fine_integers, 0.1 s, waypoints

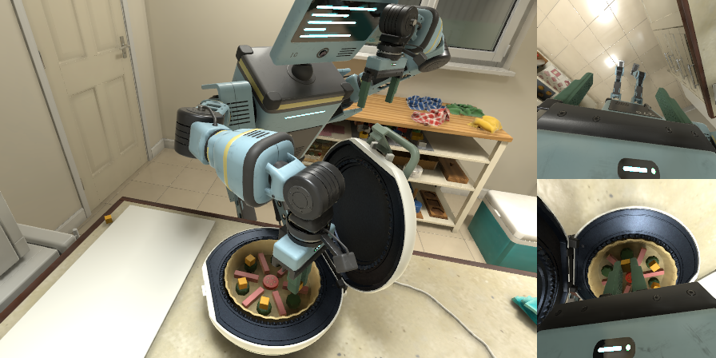R 640 -371 115, 1 0 -100, 27 -96 0, 15. L 352 100 311, 0 0 -100, 0 -100 0, 110. Base. Camera 896 -635 571, -69 48 -55, 53 85 7
64013,-37115,11502,-31113,-4288,-224,1514,35158,10014,31088,-31414,10,-12,11000,0,0,0

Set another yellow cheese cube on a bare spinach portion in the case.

63952,-37196,9069,-31111,-4292,-228,1378,35165,10033,31087,-31418,12,-14,11000,1,-10,2
